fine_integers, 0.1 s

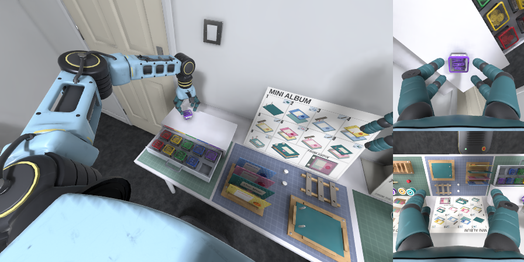R 356 -220 1232, 0 0 -100, 0 100 0, 112, tips 19 -66 131, 19 66 131, -19 66 131, -19 -66 131. L 559 311 926, 0 0 -100, -74 68 0, 49, tips 19 33 131, 19 -33 131, -19 -33 131, -19 33 131. Base. Head 27 52. Camera 121 34 1403, 55 28 -79, 45 -89 0
35625,-22019,123164,2,-31407,17,11170,1857,-6587,13115,1857,6577,13118,-1857,6577,13118,-1857,-6573,13120,55946,31055,92552,12597,-28742,62,4940,1898,3279,13068,1857,-3281,13076,-1857,-3254,13064,-1857,3288,13058,0,0,0,4699,9075

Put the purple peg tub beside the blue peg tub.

35651,-22035,123151,1,-31413,13,11170,1857,-6583,13117,1857,6567,13123,-1857,6567,13123,-1857,-6567,13123,55946,31085,92105,12609,-28775,52,4987,1898,3300,13070,1857,-3316,13079,-1857,-3289,13067,-1857,3325,13061,9,2,0,4699,9068
